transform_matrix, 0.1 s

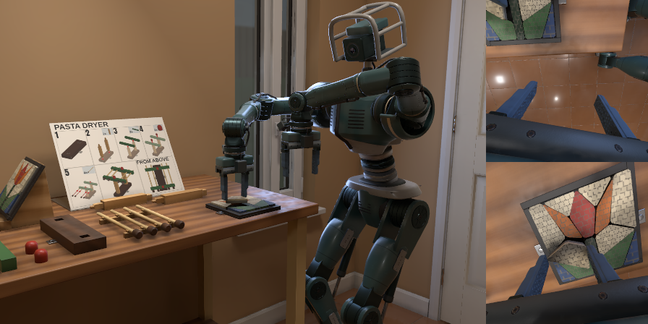R 572 16 54, 0 -1 -100, -100 -8 0, 61. L 410 136 133, -1 1 -100, -100 9 1, 90. Base. Camera 1240 1273 405, -48 -86 -17, -87 48 0
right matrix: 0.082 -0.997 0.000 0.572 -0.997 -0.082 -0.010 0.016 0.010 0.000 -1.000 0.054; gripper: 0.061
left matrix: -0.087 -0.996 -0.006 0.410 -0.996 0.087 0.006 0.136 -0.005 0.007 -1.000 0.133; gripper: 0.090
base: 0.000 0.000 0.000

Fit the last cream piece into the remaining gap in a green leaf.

right matrix: 0.177 -0.984 0.001 0.572 -0.984 -0.177 -0.010 0.017 0.010 0.000 -1.000 0.051; gripper: 0.051
left matrix: -0.087 -0.996 -0.007 0.410 -0.996 0.087 0.005 0.136 -0.005 0.007 -1.000 0.133
